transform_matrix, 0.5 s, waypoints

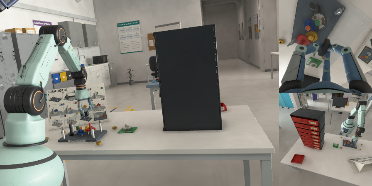R 442 266 133, 0 0 -100, 91 41 -1, 9, tips 0 -17 146, 6 8 143, -5 9 142. Base. Camera -524 -1008 472, 75 64 -16, 63 -77 -12
matrix: -0.408 0.913 -0.004 0.442 0.913 0.408 -0.003 0.266 -0.001 -0.005 -1.000 0.133; gripper: 0.009; thumb: 0.000 -0.017 0.146; index: 0.006 0.008 0.143; middle: -0.005 0.009 0.142
base: 0.000 0.000 0.000

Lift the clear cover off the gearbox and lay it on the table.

matrix: -0.408 0.913 -0.001 0.532 0.913 0.408 -0.002 0.305 -0.001 -0.001 -1.000 0.104; gripper: 0.023; thumb: -0.001 0.014 0.125; index: -0.011 -0.019 0.124; middle: 0.019 -0.012 0.116
